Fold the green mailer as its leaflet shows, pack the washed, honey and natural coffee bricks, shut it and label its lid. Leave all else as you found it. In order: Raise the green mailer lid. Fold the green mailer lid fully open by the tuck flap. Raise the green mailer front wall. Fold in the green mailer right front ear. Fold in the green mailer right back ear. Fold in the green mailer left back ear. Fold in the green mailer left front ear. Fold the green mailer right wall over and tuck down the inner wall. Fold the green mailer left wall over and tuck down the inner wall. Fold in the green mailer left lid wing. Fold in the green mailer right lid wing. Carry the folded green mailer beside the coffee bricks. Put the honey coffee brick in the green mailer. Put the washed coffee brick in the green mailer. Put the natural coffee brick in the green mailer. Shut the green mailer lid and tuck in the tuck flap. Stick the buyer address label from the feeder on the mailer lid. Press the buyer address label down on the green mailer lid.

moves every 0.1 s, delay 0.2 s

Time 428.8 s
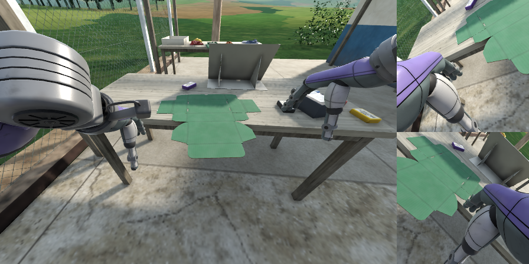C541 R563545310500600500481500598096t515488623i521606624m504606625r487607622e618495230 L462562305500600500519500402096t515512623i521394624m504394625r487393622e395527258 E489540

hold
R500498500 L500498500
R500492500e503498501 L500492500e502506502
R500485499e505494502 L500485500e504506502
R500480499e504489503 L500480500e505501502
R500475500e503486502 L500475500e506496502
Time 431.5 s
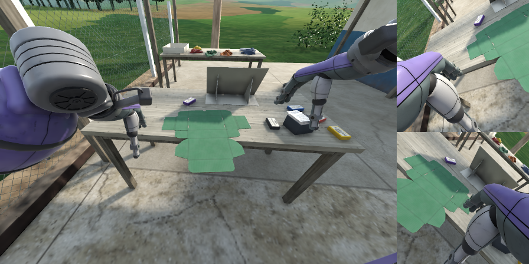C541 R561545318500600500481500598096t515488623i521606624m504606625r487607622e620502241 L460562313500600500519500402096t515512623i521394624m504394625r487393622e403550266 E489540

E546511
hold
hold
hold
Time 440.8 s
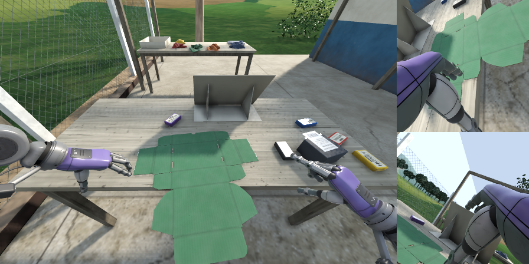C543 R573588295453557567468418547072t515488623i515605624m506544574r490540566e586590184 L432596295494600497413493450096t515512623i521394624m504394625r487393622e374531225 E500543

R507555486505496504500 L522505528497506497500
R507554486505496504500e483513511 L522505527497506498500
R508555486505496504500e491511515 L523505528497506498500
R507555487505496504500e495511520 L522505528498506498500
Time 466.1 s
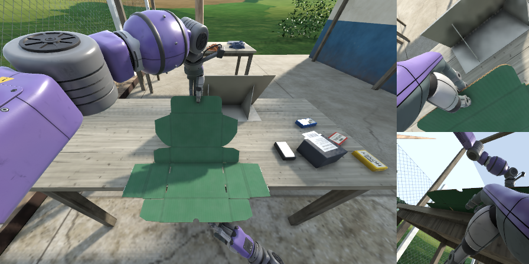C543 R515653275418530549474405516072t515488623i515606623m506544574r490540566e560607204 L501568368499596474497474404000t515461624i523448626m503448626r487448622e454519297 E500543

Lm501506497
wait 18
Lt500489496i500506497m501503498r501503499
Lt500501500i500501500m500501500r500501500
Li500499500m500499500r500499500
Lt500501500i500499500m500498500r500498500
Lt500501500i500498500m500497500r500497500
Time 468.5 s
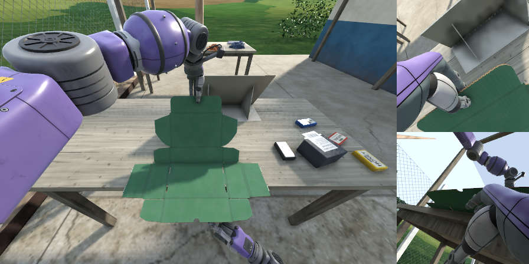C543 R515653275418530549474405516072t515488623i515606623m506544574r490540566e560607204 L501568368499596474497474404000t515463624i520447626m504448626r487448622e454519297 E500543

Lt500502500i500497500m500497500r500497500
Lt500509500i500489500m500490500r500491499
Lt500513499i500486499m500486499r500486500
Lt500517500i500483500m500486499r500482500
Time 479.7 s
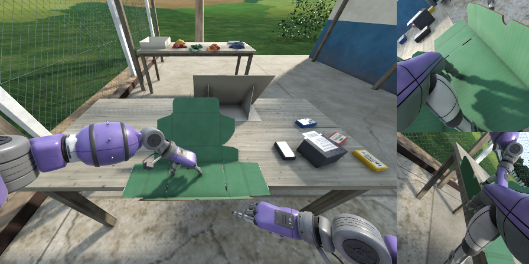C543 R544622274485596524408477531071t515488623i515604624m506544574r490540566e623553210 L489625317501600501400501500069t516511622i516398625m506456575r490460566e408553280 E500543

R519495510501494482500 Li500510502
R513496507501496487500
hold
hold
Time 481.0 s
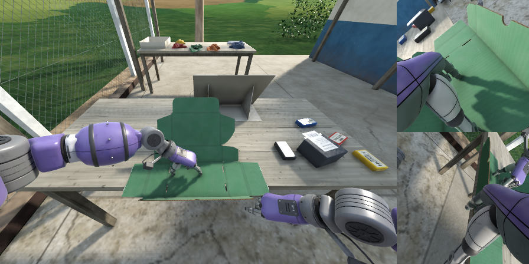C543 R555619279512596526402507521071t515488623i515604624m506544574r490540566e625549216 L489625317501600500400501500068t516511622i515399625m506456575r490460566e407553280 E500543

R499498529500496508500
R498495525500495514500
R497493524500495515500 Lt499497500i501509502
R492492523497494513500
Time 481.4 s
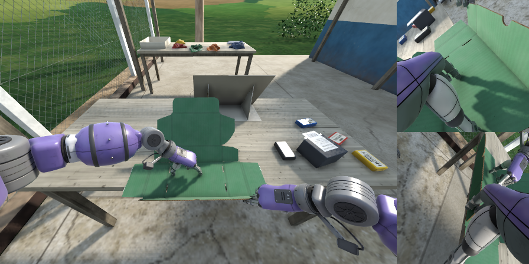C543 R554619287507596526402502518071t515488623i515604624m506544574r490540566e623555219 L489625317501600500400501499068t516511623i515399625m506456575r490460566e407553280 E500543

R485491522492492509500i499503499
R479492519488491504500
R474496517487491499500i499505498
R470502514488492494500 Li502509502
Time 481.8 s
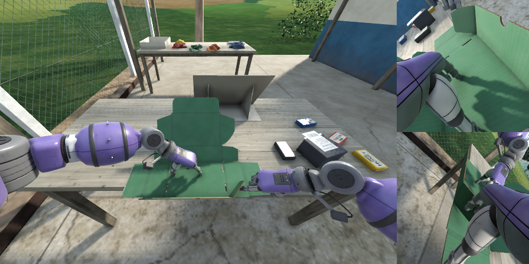C543 R551616296487597520402485510070t515488623i516603625m506544574r490540566e619565225 L489625317501600501400501499068t515510622i515399625m506456575r490460566e407553281 E500543

R469507507491495491500i499504498
R470510500493497491500
R474513491495499493500
R479513486497500495500i501505498
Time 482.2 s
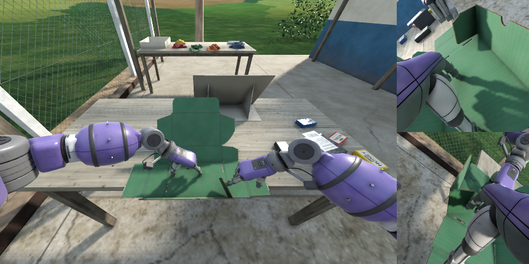C543 R539617301492600502400492500071t515488623i515605624m506544574r490540566e608576243 L489625317501600500400501499068t516510622i516399625m506456575r490460566e407553280 E500543

R488509488i501506498
Lt498497500
Li501509502
R501499502i501503499
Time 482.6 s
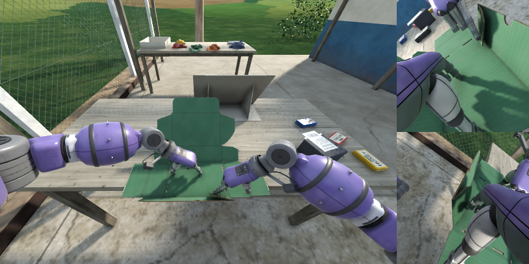C543 R530621296500600497400500500071t515488623i514605624m506544574r490540566e603580247 L489625317501600501400501499068t516510622i516399625m506456575r490460566e407553280 E500543

R510494510501500502500i501501500
R521488516503500505500i501500500
R529485512505501508500i501498501
R532487503507503509500i500497501
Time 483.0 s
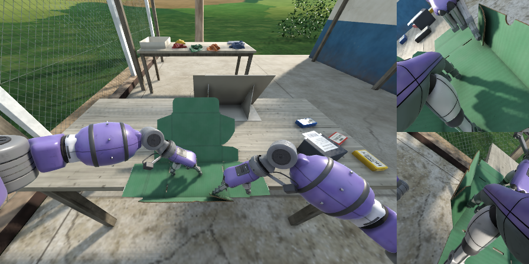C543 R532620297499600498400499500074t515488623i515610622m506544574r490540566e604580247 L489625317501600500400501499067t515510622i516399625m506456575r490460566e408553280 E500543

R532493494509506508500i500497501 Li500509502
R528499489512508505500
R523504486513509502500
R519505488511508499500 L498506499i501509502
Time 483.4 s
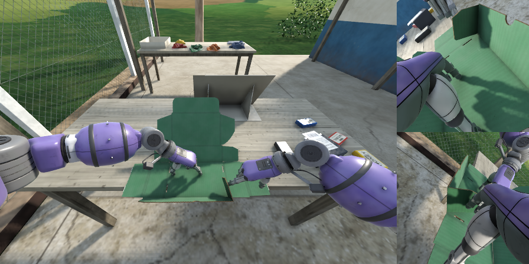C543 R544615300487599508401487503072t515488623i515606623m506544574r490540566e613572236 L489625317501600500400501499067t515510622i516399625m506456575r490460566e407553280 E500543

R518503505501507495500 L498501500
R518500524491506491500 L498495502499500501500
R517498535486506490500 L498493507495500501500t500501501
R517497537485506490500 L499493512492500501500t501504501i500498500
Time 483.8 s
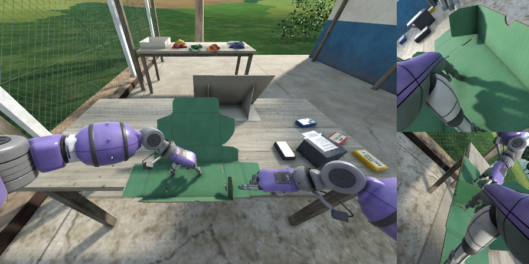C543 R553616297490597522402487513072t515488623i515606624m506544574r490540566e620562225 L489624317501600500400501499065t514509622i515402625m506456575r490460566e407553281 E500543

R516498540484508491500 L500496514489500500500i499489498
R514499545484510493500 L500499514488500500500i499488497
R509502549486511495500 L500501514488500500500i499491497
R506503553487512497500 L500503513489500500500
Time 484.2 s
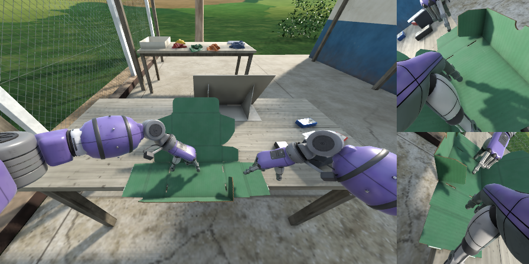C543 R561615312505600500403505524072t515488623i515606623m506544574r490540566e613570242 L489622321500599490400500499067t515512623i516404626m506456575r490460566e411553283 E500543

R500505552487513498500 L501506508493500500500e517503507
R494507548487512500500 L500510503497500500500e510503504
R480510531490508503500 L500510501
R471513511493504505500 L500510500
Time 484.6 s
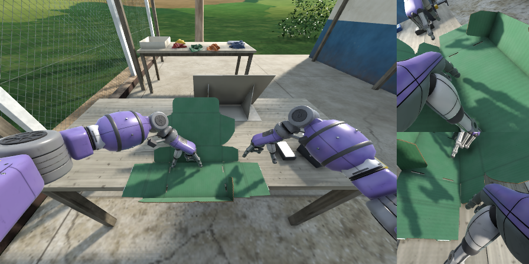C543 R564617332507597478409515538072t515488623i515606623m506544574r490540566e598571265 L489623325500597475400500499071t515512623i515395623m506456575r490460566e419555287 E500543

R479510490497501504500 L500508499
R493504477500500503500
R502496476504499506500
R502491481506497512500
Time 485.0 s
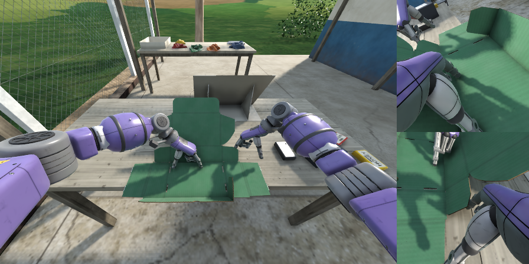C543 R555620338500594466411516543072t515488623i515606623m506544574r490540566e588571275 L489625326501597474400500499073t516513623i516395624m506456575r490460566e421556287 E500543

R498489485507496515500 Lt498498501i499499500
R493488488508495515500
R487488490510492510500 Lt498497501i500499499
R482489493512490503500 L499507499
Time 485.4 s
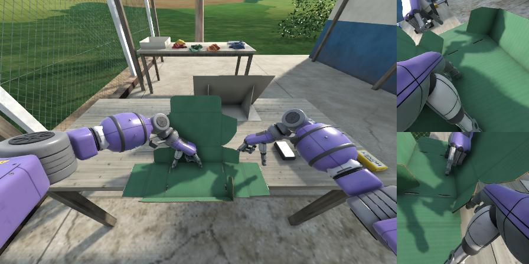C543 R555617330488596473409500540072t515488623i515606623m506544574r490540566e596576264 L489625326501597475400501499073t516514623i515395624m506456575r490460566e421556287 E500543

R478492496513489499500
R476496498513489497500 Lt497496501i499498499r500499499
R476501499512489495500e497501503
R476506499511488493500i501500500
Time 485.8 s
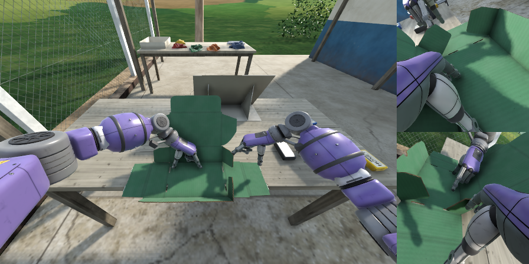C543 R548613327484598488404487526071t515488623i515604624m506544574r490540566e597578259 L489625326501597475400501499072t516514623i516396624m506456575r490460566e421556287 E500543

R476510502509489493500 Lt497495501i499497498
R474513506508490493500i501499500 Lr500500501
R476516511507492494500i500499500 Li499496498
R481518513506494495500i500498500 Lt497494502
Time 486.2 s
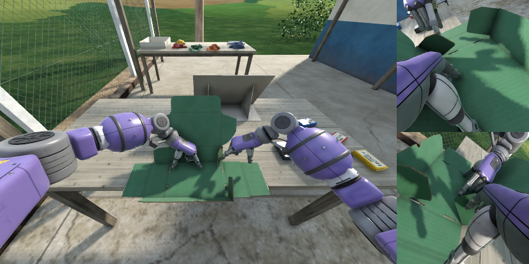C543 R538615327493600502401493509070t515488623i516603624m506544574r490540566e595579262 L489625326500597475400500499073t516514622i515396624m506456575r490459565e421556287 E500543

R489512509i500498501
R496505504i500497501 Lt497493502i499496498
Ri500497501
Ri500497501 Lt496493502i499496498
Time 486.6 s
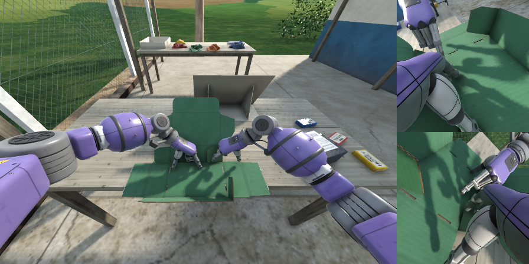C543 R530621331500600510400500499069t515488623i516601625m506544574r490540566e588581266 L489625326500597475400500499073t516513623i515396624m506456575r490459566e421556287 E500543

Ri499497501
Li499496498
hold
Li499495498
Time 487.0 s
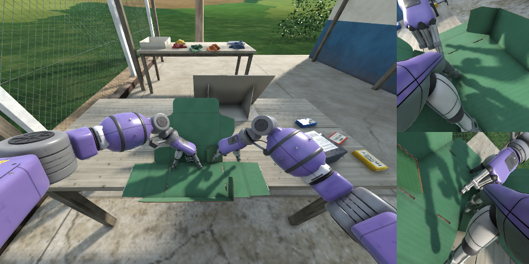C543 R530621331500600510400500499068t515488623i516598626m506544574r490540566e588581266 L489625326500597474400500499072t516513623i515395624m506456575r490459566e421556287 E500543

hold
Ri500500499
Ri500501499
R500501501 Li499499499
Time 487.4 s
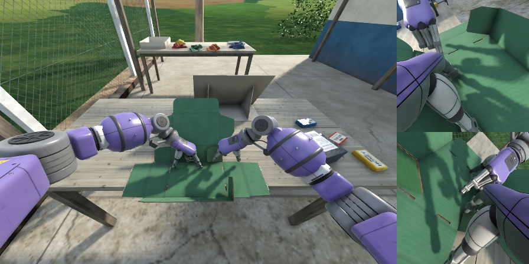C543 R530621331500600510400500499067t515488623i515597626m506544574r490540566e588581266 L489625326500597474400500499073t515512623i515393623m506456575r490459566e421556287 E500543

hold
R500501501 Lt496493502i499500500
Ri500499500
R500501501i500499501
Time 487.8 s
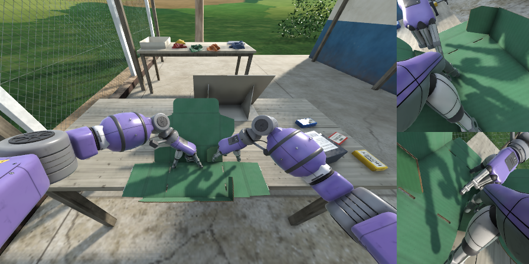C543 R530621331500600510400500499068t515488623i515598625m506544574r490540566e588581266 L489625326500597474400499499073t515513623i515393623m506456575r490459566e421556287 E500543

R501500501i500498501 Li499501500
R510492495497503502500i500498501
R521483488494507505500
R527481489492510508500 Lt495493502i499502501
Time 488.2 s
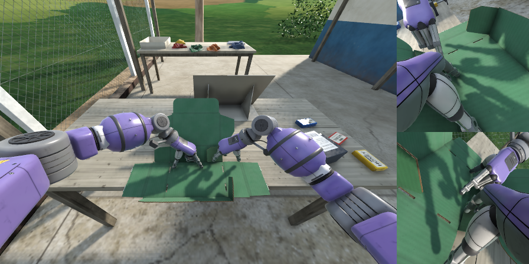C543 R530621331500600510400500499067t515488623i515597626m506544574r490540566e588581266 L489625326500597474400500499073t515512623i515392623m506456575r490459566e421556287 E500543

R529484495490511509500i500505499
R528491499487512508500i500509498 Li500503501
R527498502486512506500i500509498 Li500503501
R526504503485512504500 Li500504501
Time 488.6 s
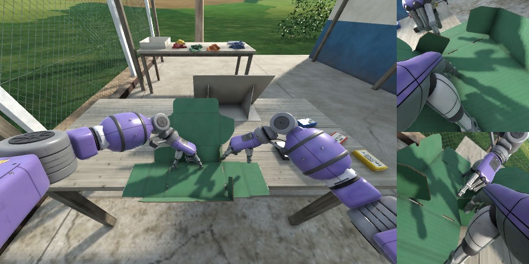C543 R540613327490600500401490513067t515488623i515596626m506544574r490540566e596579261 L489625326500597474400500499073t515513623i515392623m506456575r490459566e421556287 E500543

R524507505485512503500 Lt496492502
R516506504490508502500
R506503502496503500500 Li500505502
hold
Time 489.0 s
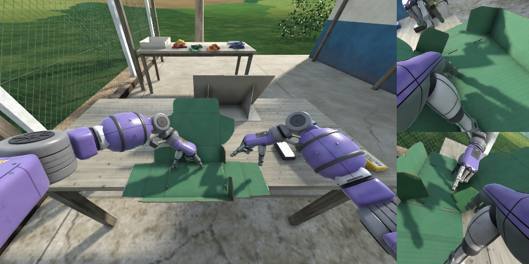C543 R551614327481596481406488533071t515488623i515604624m506544574r490540566e598577260 L489625326500597474400500499074t515513623i515393623m506456575r490459566e421556287 E500543

hold
Lt496491502i500506501
Lt495491502
Li499507502
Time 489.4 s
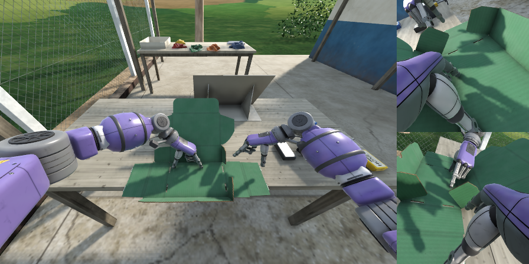C543 R552614327480596478407489536071t515488623i515604624m506544574r490540566e598577261 L489625326500597475400500499073t515513623i515393623m506456575r490459566e421556287 E500543

Lt495490502i499508502
Li499510503
Li500512503
Li500513504
Lt495489503i500515504
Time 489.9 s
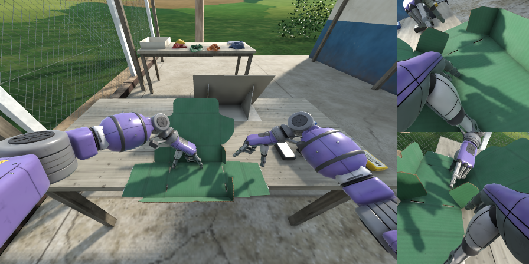C543 R552614327481596478407489536071t515488623i515604624m506544574r490540566e597577261 L489625326500597475400500499074t515514622i515394623m506456575r490459566e421556287 E500543

hold
Lt496488503
hold
hold
hold
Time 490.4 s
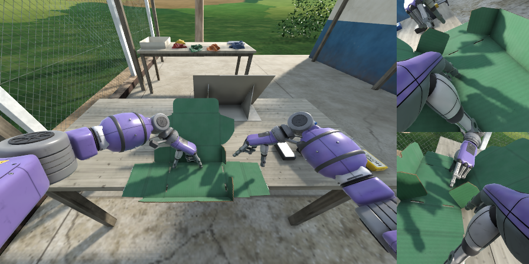C543 R552615327481596478407489536071t515488623i515604624m506544574r490540566e597577261 L489625326501597475400501499072t515513623i515396624m506456575r490459566e421556287 E500543

L498508499
hold
hold
Lt496488503
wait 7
Lt497489503
Lt497489502
hold
hold
Lt497491502
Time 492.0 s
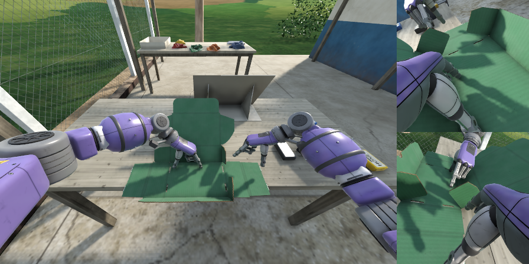C543 R552615327481596478407489536071t515488623i515604624m506544574r490540566e597577261 L489625326501597475400501499070t515511623i515397624m506456575r490459566e421556287 E500543

Lt497492502
Lt497494502
Lt497496501
Lt497500500
Lt496503499
Lt496505498
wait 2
R503487497503494497500 L496494496
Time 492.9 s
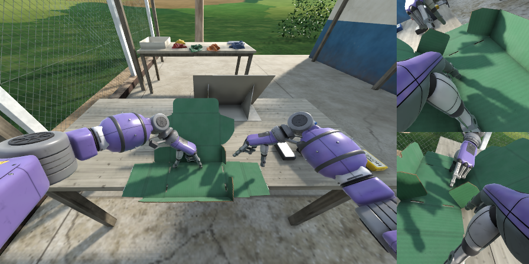C543 R552615327480596478407489536071t515488623i515604624m506544574r490540566e597577261 L489625326502597475400502499071t515513622i515398625m506456575r490459566e421556287 E500543

R506474492507488493500 L494480494500500503500
R505467489509485492500 L486470491502499502500t501499501i500504501
R500469487509484492500 L474469489505497502500t503497502i500490498e464476485
R485471487509486493500 L460474488508496502500t504497502i500487497e455476476
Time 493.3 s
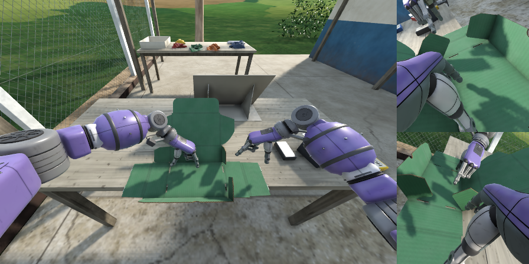C543 R554608325489598483403493525071t515488623i516604624m506544574r490540566e600574260 L488620324500597475400500499068t511516620i515408627m506456575r490459566e418554286 E500543

R467476487508488496500 L452479489510496502500i500489497e453479468
R454482487507490498500 L448484489509495503500t501499501e457484464
R449488489506493499500 L447487492508494503500e463486463
R447496491504496500500 L447495498504493504500e474490471
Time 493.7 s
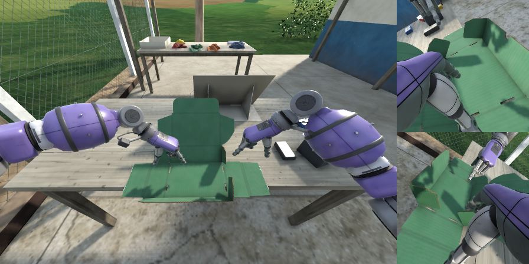C543 R546596320499600495400500505071t515488623i516604624m506544574r490540566e601571262 L470609320499599487400498493071t515512622i515396624m506456575r490459566e400545277 E500543

R444502492 L446502505499492505500
R444507494500499501500 L448508512495490505500
R449513497498500501500 L451512518494488505500
R466529506492500500500 L464513525492487505500
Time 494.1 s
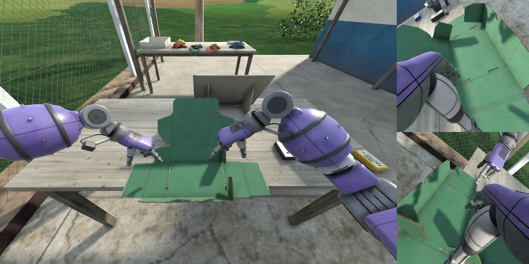C543 R523595316500600500400500499071t515488623i516604624m506544574r490540566e592574268 L447608320494599491402492481071t515512623i515396624m506456575r490459566e388541264 E500543

R482543514487500500500 L477511532491485504500
R493552520484500500500 L488510538491483503500e524504529
R499550520484500500500 L495509536492484502500e527503529
R500532513490500500500 L498505523495490502500
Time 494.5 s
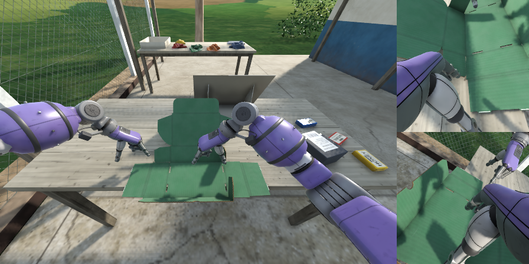C543 R510609319500599486400500499071t515488623i516604624m506544574r490540566e579579274 L433613331492597477409483463071t515512623i515396624m506456575r490459566e391543267 E500543

R500511504
L500500500
L501499500501500500500
hold
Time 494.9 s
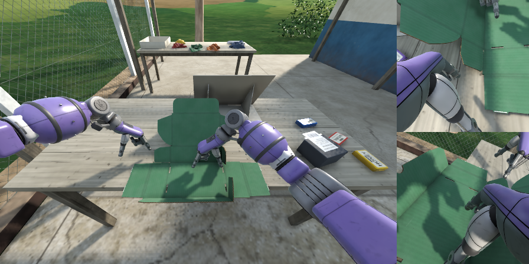C543 R509620323500596474400500499071t515488623i516604624m506544574r490540566e571579277 L432615338493595470414479454071t515512623i515396624m506456575r490459566e399544276 E500543

L500500500
hold
hold
hold
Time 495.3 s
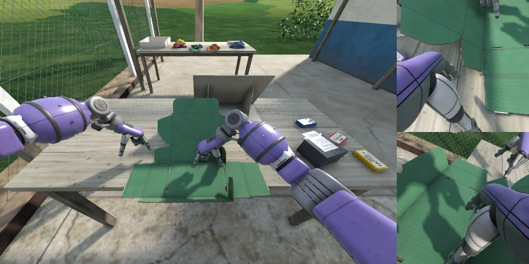C543 R510620323500597474400500499071t515488623i516604624m506544574r490540566e571579277 L432614338493595471414479453071t515512623i515396624m506456575r490459566e399544275 E500543

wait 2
R501508505 L509508502499499498500
R501516509500501500500 L518515504497499497500
R501518507 L525516504496499495500
R500515503 L526511500496499495500
R500509500 L517507487498499496500
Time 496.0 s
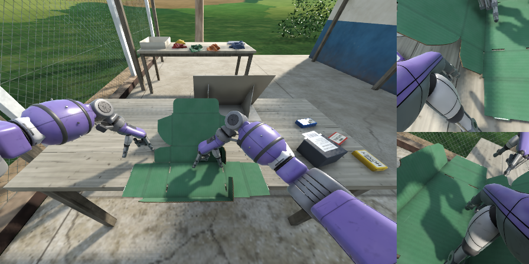C543 R510623325500597474400500500071t515488623i516604624m506544574r490540566e570580277 L436618339496595468414480453071t515512623i515396624m506456575r490459566e401546277 E500543

R501508499i499502499 L506503476
Ri498503499 L499496476503502494500
Rt498502501 L498490481506504488500i501498499
R501508499t497502500 L501488486508505485500e480501478
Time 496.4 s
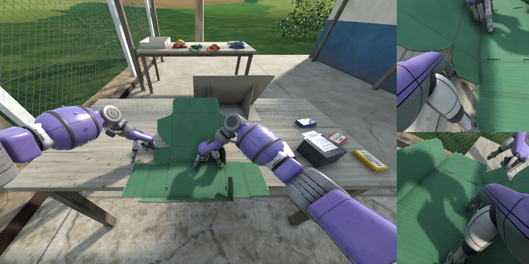C543 R510625326500597475400499500072t517487623i517604625m506544574r490540566e568580278 L444621334501594465414483452071t515512623i515396624m506456575r490459566e400549276 E500543

Ri498503499 L506487489509506485500e485501482
Ri497503499 L512487492511508490500i501496499
L517488495512510497500i501494498
Rt496502501 L522492497513512501500
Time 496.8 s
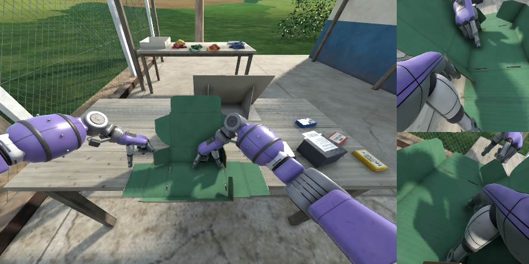C543 R510625326500597475400499499072t516487623i516605624m506544574r490540566e569580278 L445616328517595475409505458070t515512623i515398625m506456575r490459566e392549267 E500543

Ri497502499 L523495500513513502500i500495498
L524501500513513504500
Rt496503500 L524506500512512507500i500495498
L526510502510512508500i501495498
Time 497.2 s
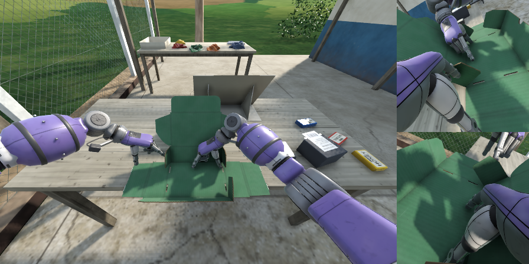C543 R510625326500597475400500499073t516487623i515606623m506544574r490540566e568580278 L453612327515598491404512476071t515512623i515396624m506456575r490459566e391549266 E500543

Rt496503500 L526513506508510508500e516500519
Rt495504501i498500500 L523517510506508507500
L519518513505506505500
Ri498499500 L511513509
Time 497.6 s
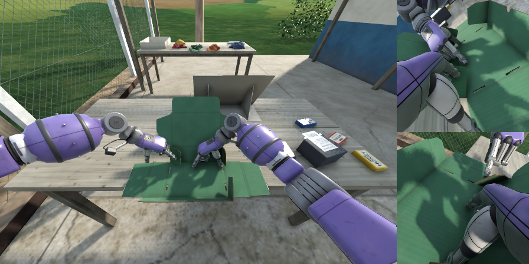C543 R510625326500597475400500499073t516487622i515607623m506544574r490540566e568580278 L463616328504600504400505493072t515512623i516394624m506456575r490459566e395549271 E500543

L504505504501501501500
Ri498499500 Li499497498
L498499500499500500500
Rt495505501 L490491494498497498500
